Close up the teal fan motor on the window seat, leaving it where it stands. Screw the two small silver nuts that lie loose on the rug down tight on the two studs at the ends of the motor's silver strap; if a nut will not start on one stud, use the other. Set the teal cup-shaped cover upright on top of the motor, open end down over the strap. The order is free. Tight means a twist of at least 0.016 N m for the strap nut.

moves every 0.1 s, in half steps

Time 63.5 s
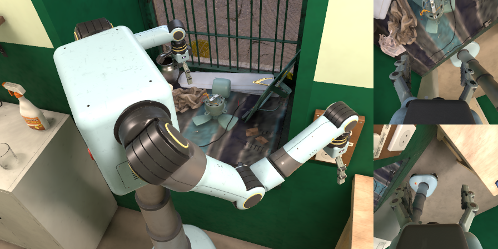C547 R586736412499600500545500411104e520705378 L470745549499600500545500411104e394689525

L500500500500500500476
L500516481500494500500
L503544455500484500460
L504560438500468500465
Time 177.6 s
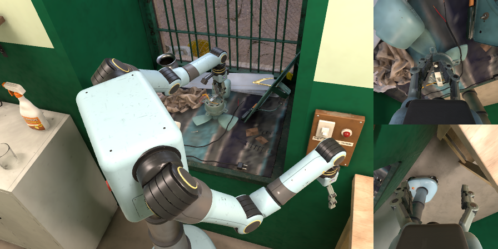C547 R587774412499600500545500411104e520743379 L509802578500600500560500420016e455728522

hold
L499500498500500500500
hold
L498498501500500500493
L500500500
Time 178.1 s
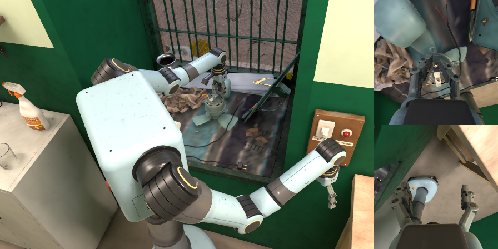C547 R587774412499600500545500411104e520743379 L509802578500600500562500422015e455728522

L501500497500508500500
L505500494500544500500
L504500492501584502500
L503500491501604502500
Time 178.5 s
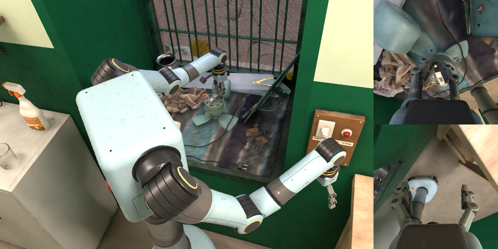C547 R587774412499600500545500411104e520743379 L509802577500600500536500407010e455728521

L501500491500602500500
L499500496500566500500
L498500501500518500506
L499500504500460500500
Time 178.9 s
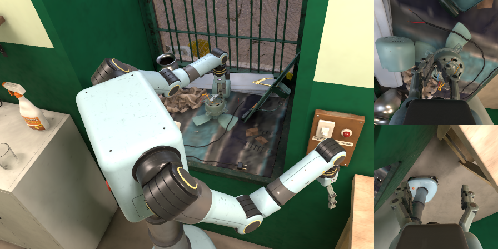C547 R587774412499600500545500411104e520743379 L510802576500600500490500401010e455729521

L500500506500416500500
L498498507500394500500
L496498508499398498500
L495498506499434498500
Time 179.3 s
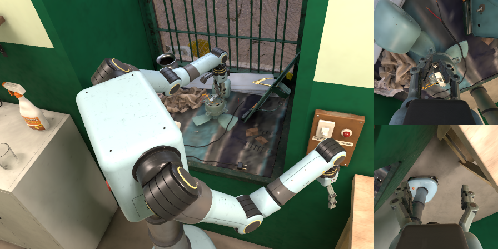C547 R587774412499600500545500411104e520743379 L509802578500600500553500415016e456728522

L499498503500474500493
hold
L501498497500508500500
L501498496500546500500
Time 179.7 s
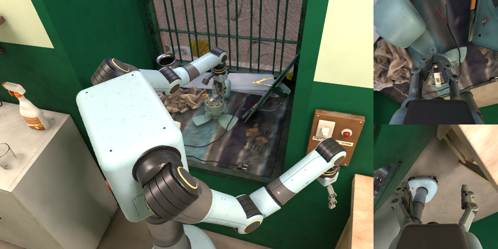C547 R587774412499600500545500411104e520743379 L509802578500600500561500421010e456727522

L502498493502584499500
L503498489502604499500
L501498489501602502500
L500500494501566502500
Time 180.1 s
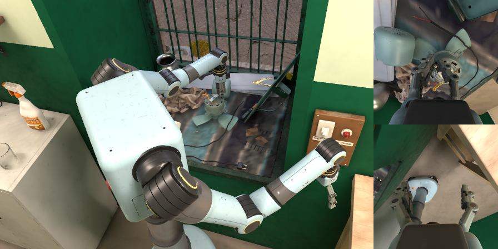C547 R587774412499600500545500411104e520743379 L510802577500600500499500400010e455729521

L499500498500518500506
L499498503500460500500
L498498507500416500500
L497498509499394498500
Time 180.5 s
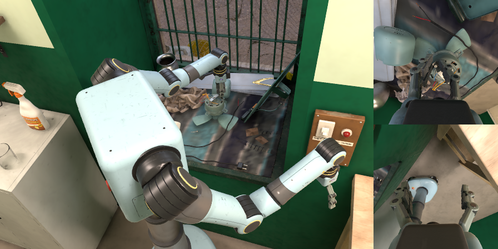C547 R587774412499600500545500411104e520743379 L510802577500600500518500402016e456728521

L496500508499398498500
L495500504497434499500
L498498501500474500493
L500498500500496500500
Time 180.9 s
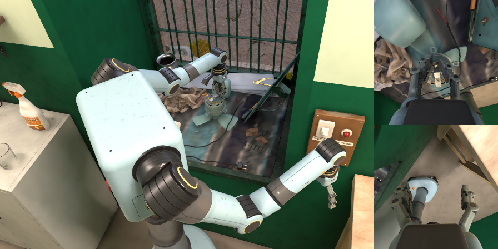C547 R587774412499600500545500411104e520743379 L509802578500600500562500422016e455728522

L501500497500508500500
L501500496500546500500
L501500491500586500500
L503500489501606502500
